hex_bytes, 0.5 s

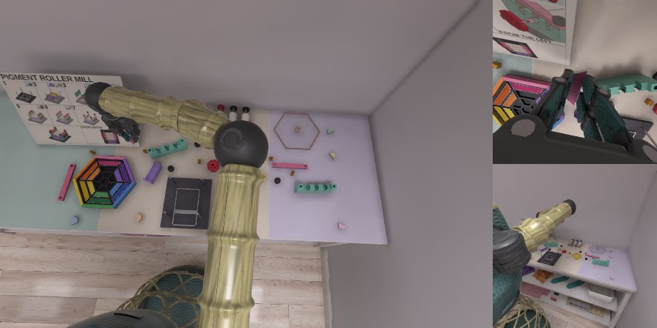R -387 868 439, 0 100 0, 99 0 -11, 18. Base. Camera 1000, 5 93 35, 100 -5 0

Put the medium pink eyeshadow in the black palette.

6956888777FD80636CECE800800800
